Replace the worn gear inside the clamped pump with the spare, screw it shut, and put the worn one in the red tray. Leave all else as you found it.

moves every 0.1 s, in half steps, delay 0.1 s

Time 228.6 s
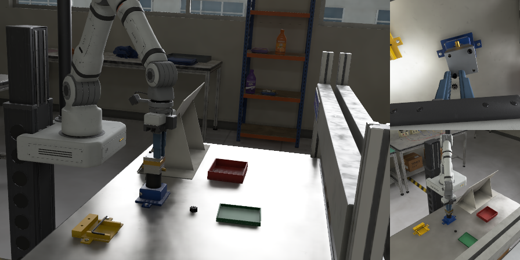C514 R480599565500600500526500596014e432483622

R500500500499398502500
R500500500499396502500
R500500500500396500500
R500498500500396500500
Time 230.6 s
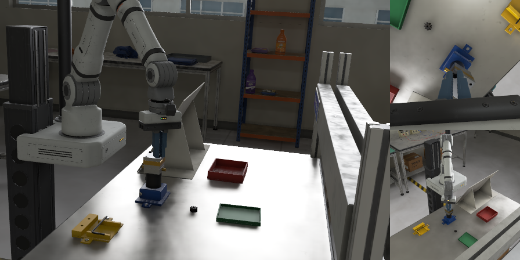C514 R480599565500600500411500454007e432483622

R499500502500524500500
R499500502500564500500
R499500502500592500500
R499500502501602498500
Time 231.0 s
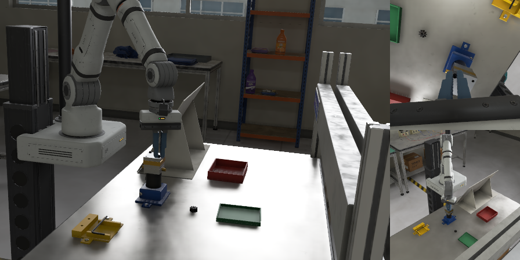C514 R480599565500600500401500484007e432483622

R499500502501604498500
R499500502501604498500
R499500502502604501500
R499500502502604501500
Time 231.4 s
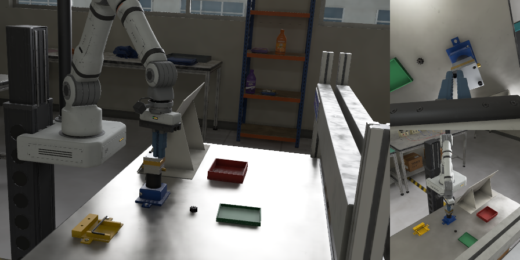C514 R480599565501600500419501558007e432482622

R499500502500602500500
R499500502501602498500
R499500502501604498500
R499500502503604500500
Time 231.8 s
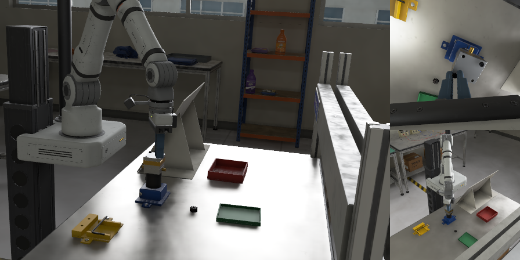C514 R480599565500600500483501599007e432483622

R499500502503602500500
R499500502500602500500
R499500502500604500500
R499500502501604498500
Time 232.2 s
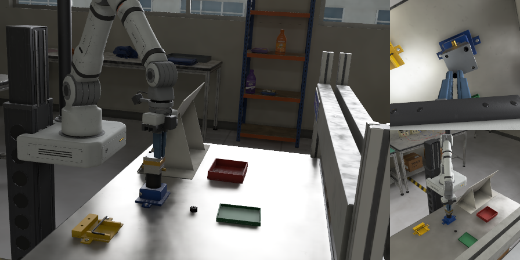C514 R480599565500600499557501582007e432483622

R499500502503604500500
R499500502503604500500
R499500502501602498500
R499500502500602500500
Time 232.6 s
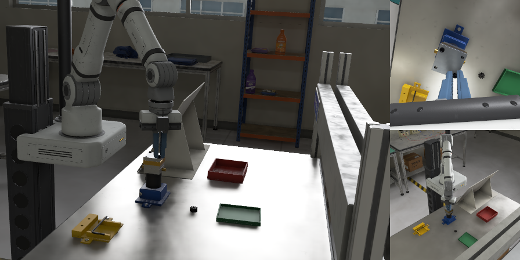C514 R480599565500600500598500518007e432483622

R499500502500604500500
R499500502501604498500
R499500502501602498500
R499500502501602498500
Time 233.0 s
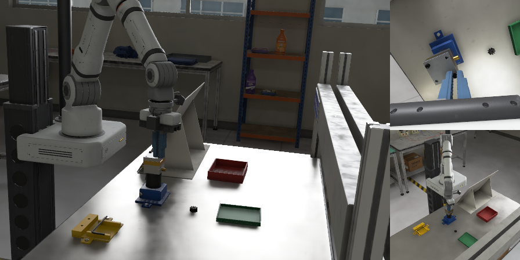C514 R480599565500600500582500443007e432483622

R499500502500604500500
R499500502502604501500
R499500502501604498500
R499500502501604498500
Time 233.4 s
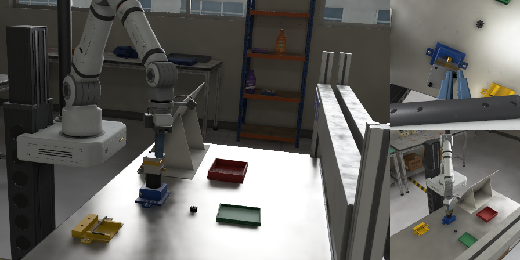C514 R479599565500600500518500402007e432483622

R499500502500602500500
R499500502502602501500
R499500502500580500500
R499500502500538500500
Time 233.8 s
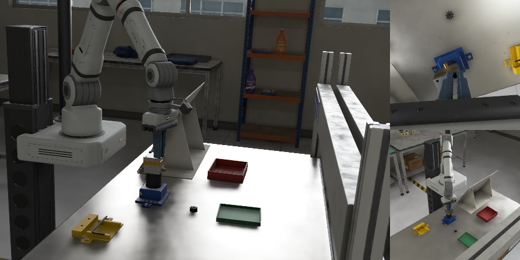C514 R480599565500600500446500416007e432483622

hold
hold
R499500502500500500510
R499500502500500500507
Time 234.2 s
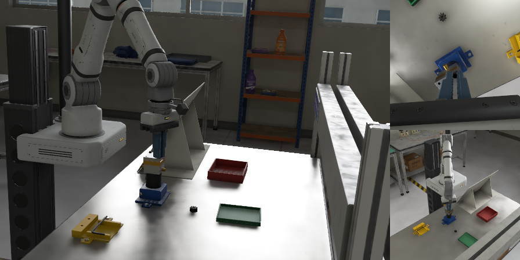C514 R480599565500600499438500422007e432483622

hold
hold
R501498498500492500500
R501498498500456500500
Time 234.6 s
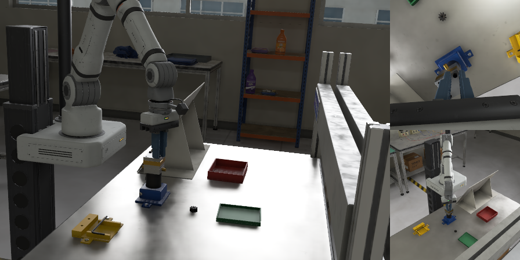C514 R479599565500600499438500422014e432482622

R500500500500418500500
R500500500500400500500
R500500500500398500500
R500500500499396502500
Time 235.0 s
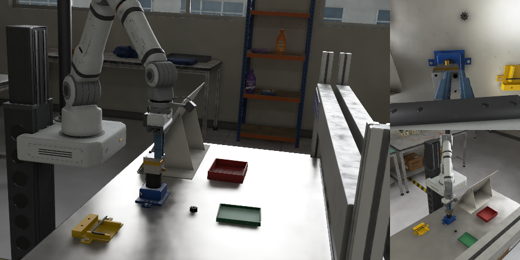C514 R480599565500600500494500400014e432483622

R500500500499396502500
R500500500500398500500
R500500500500398500500
R500500500500396500500
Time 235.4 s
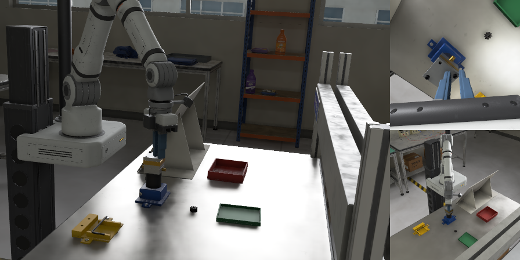C514 R480599565500600500566500425014e432483622

R500498500499396502500
R498498499499396502500
R500500500500396500500
R500500500500398500500
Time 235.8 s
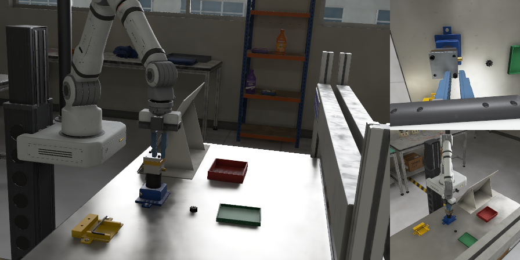C514 R479599565500600500600500494014e432483622

R500500500499398502500
R499500502499396502500
R499500502500396500500
R500500500500398500500
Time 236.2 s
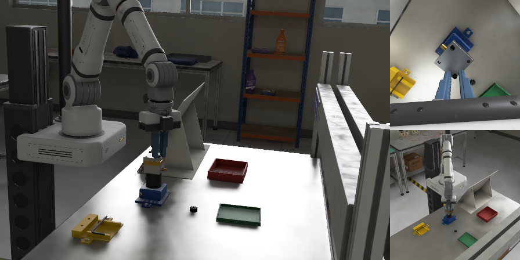C514 R479599565500600500575500566014e432483622

R500500500499398502500
R500500500499396502500
R500500500500396500500
R500498500500398500500
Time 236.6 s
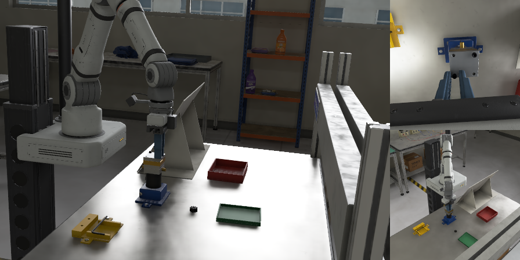C514 R479599565500600500507500600014e432483622

R500498500499398502500
R500500500499396502500
R500500500500396500500
R500500500500396500500
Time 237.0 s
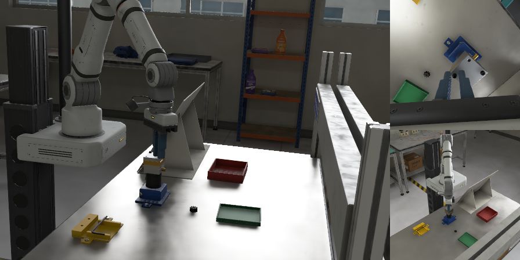C514 R480599565500600500435500576014e432483622

R500500500500398500500
R500500500500398500500
R500500500500396500500
R500498500498396499500
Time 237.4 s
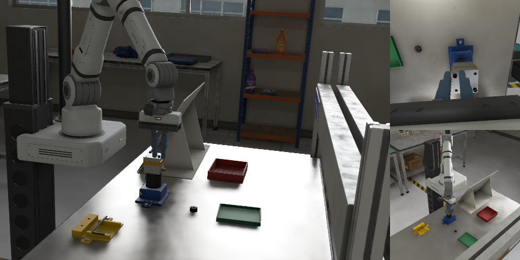C514 R480599565500600500400500508014e432483622

R500500500498404499500
R497500500499440502500
hold
hold
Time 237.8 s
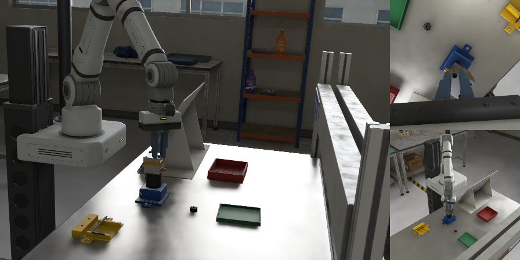C514 R479599565500600500411500454014e432483622

hold
R500500500501500498486
hold
R500500500500500500500
hold
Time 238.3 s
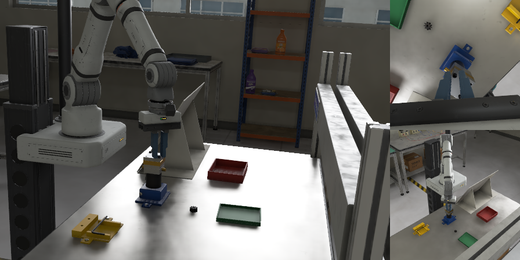C514 R479599565500600500411500454014e432483622

hold
hold
R500500500500524500500
R500500500500564500500
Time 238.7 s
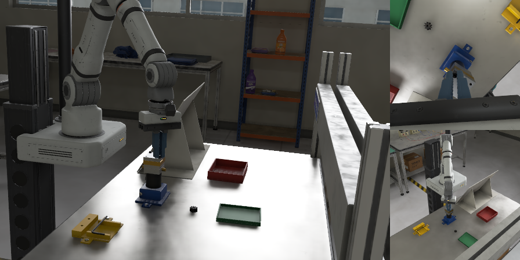C514 R479599565500600500411500454007e432483622

R500500500500592500500
R500500500500602500500
R498500499500604500500
R498500499500604500500
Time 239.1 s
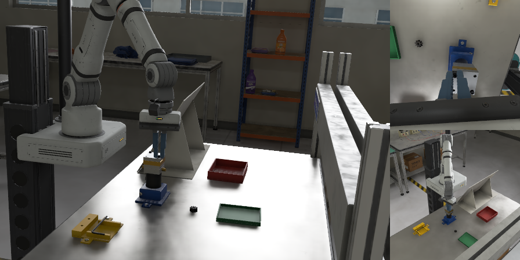C514 R480599565500600500401500513007e432483622

R498500499501604498500
R498500499501602498500
R497500500500602500500
R497500500502604501500
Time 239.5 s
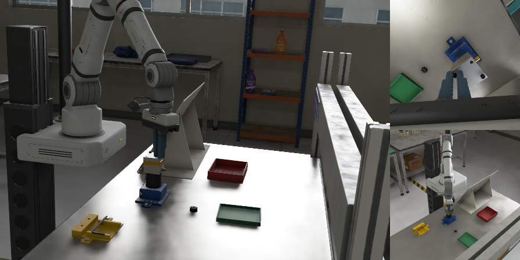C514 R480599565501600500439500579007e432483622

R497500500502604501500
R497500500500604500500
R497500500500602500500
R497500500503602500500
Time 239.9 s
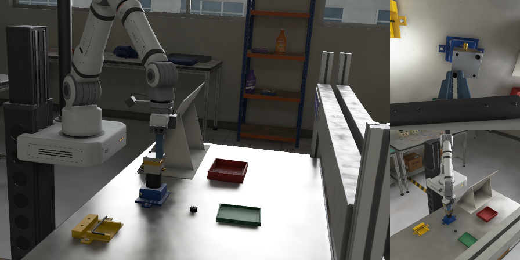C514 R480599565500600499512500599007e432483622

R496500502503604500500
R498500503500604500500
R498500503500604500500
R498500503503604500500
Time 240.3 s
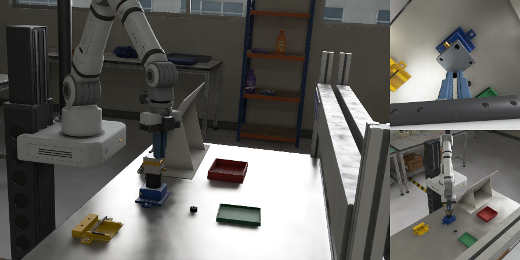C514 R480599565500600499579500562007e432483622

R498500503503602500500
R498500503503602500500
R499500502501604498500
R500500503500604500500
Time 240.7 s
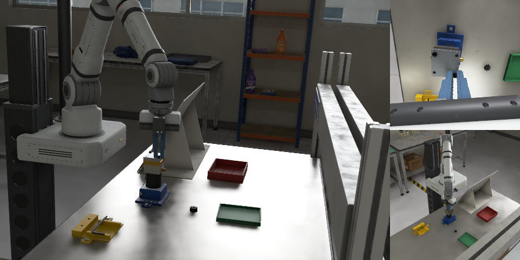C514 R480599565500600500599500489007e432483622

R500500503500602500500
R500500503501602498500
R500500503501604498500
R500500503501604498500
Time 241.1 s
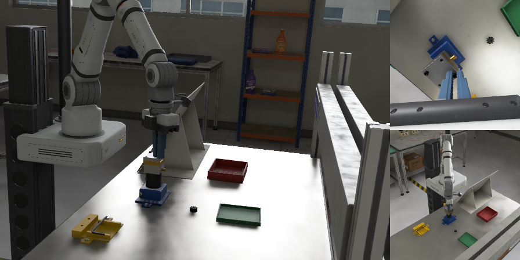C514 R479599565500600499563500422007e432483622

R500500503501604498500
R502500501501602498500
R502500501501602498500
R502500501501604498500
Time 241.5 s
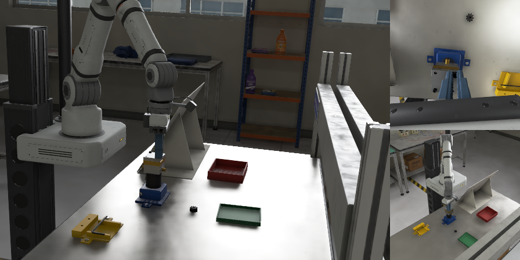C514 R479599565500600500489500401007e432483622

R502500501500580500500
R500500500500538500500
hold
hold
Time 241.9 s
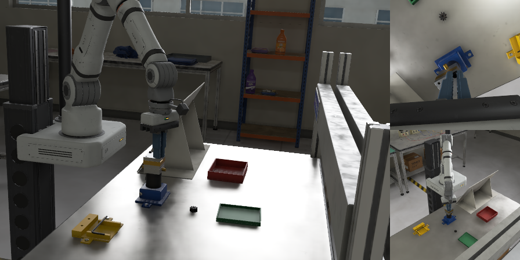C514 R479599565500600500438500421007e432483622

R500500500500500500510
R500500500500500500507
hold
hold
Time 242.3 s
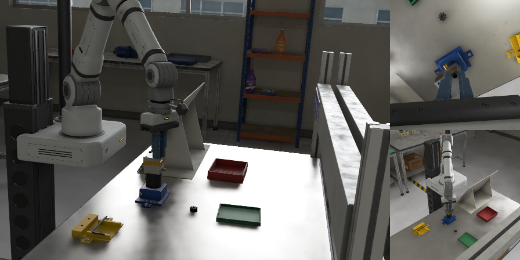C514 R479599565500600500438500421017e432483622

R500498500500492500500
R500498500500456500500
R500500500500418500500
R500500500500402500500
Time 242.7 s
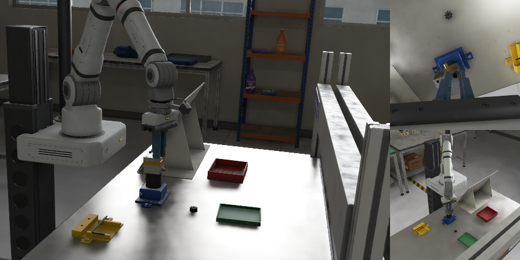C514 R479599565500600500457500409014e432483622

R500500500500398500500
R500500500500396500500
R500500500500396500500
R500500500499398502500
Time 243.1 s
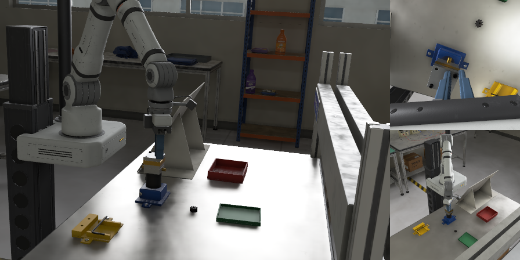C514 R480599565500600500533500406014e432483622

R500498500499398502500
R500498500500396500500
R500500500500396500500
R500500500500396500500
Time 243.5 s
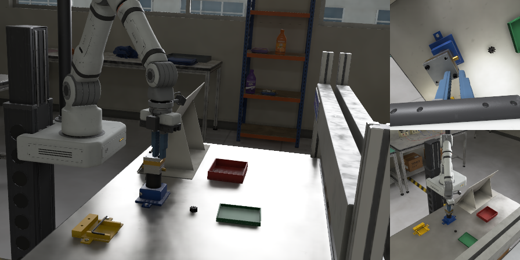C514 R480599565500600500590500456014e432483622

R500500500500396500500
R500500500500398500500
R499500502499398502500
R499500502499396502500
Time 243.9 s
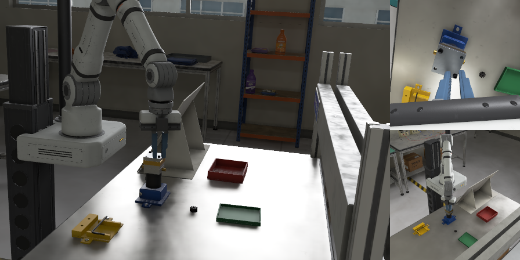C514 R480599565500600500595500532014e432483622

R500500500500396500500
R500500500500398500500
R500500500499398502500
R500498500499396502500
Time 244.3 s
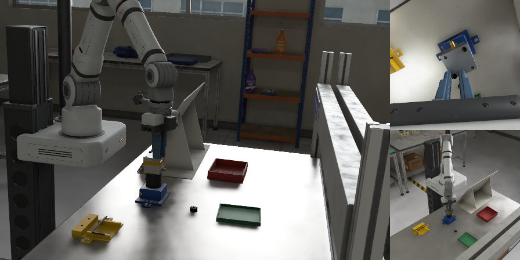C514 R479599565500600500545500589014e432483622

R500498500500396500500
R498500499500398500500
R500500500500398500500
R500500500500396500500
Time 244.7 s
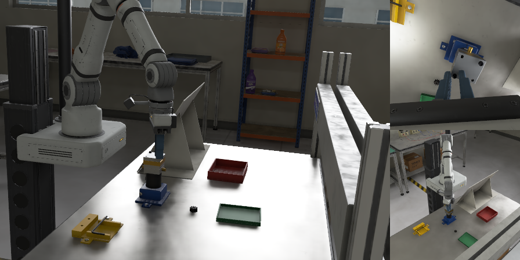C514 R479599565500600500469500595014e432483622

R500500500500396500500
R500500500499396502500
R500500500497398500500
R500500500500398500500
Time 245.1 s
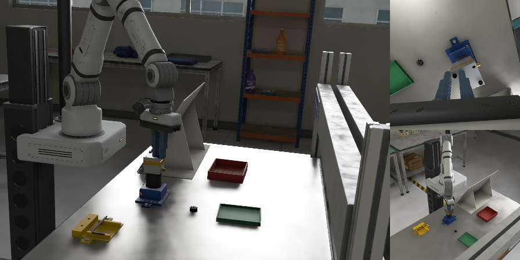C514 R480599565500600500411500545014e432483622

R500498500500396500500
R500500500500396500500
R499500502500404500500
R500500500500440500500
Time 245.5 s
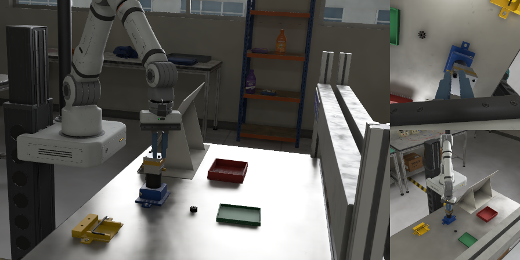C514 R480599565500600500405500470014e432483622

hold
hold
hold
R498500499500500500486
hold
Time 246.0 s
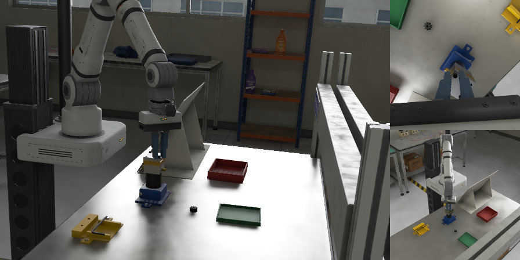C514 R480599565500600500411500454014e432483622

hold
R499498502
hold
hold
R499498502500524500500
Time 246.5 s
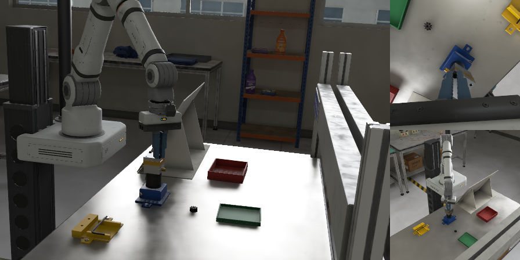C514 R480599565500600500411500454007e432483622

R499498502500564500500
R499498502500594500500
R499498502500602500500
R499498502501604498500
